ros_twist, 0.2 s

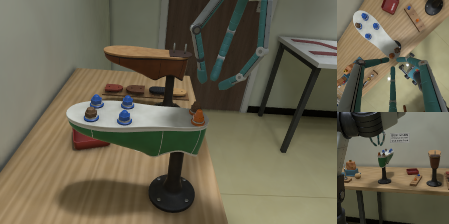R 507 -129 306, 17 -2 -99, -98 -12 -16, 26, tips 0 -19 200, 17 10 200, -16 10 200. Camera 663 265 477, -17 -84 -51, -98 15 9

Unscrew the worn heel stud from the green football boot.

twist: {linear: {x: 0.037, y: -0.078, z: -0.049}, angular: {x: 0.08, y: 0.38, z: -0.51}}
gripper: {position: 0.026}
thumb: {thumb_x: 0.000, thumb_y: 0.000, thumb_z: 0.000}
index: {index_x: 0.000, index_y: 0.000, index_z: 0.000}
middle: {middle_x: 0.000, middle_y: 0.000, middle_z: 0.000}
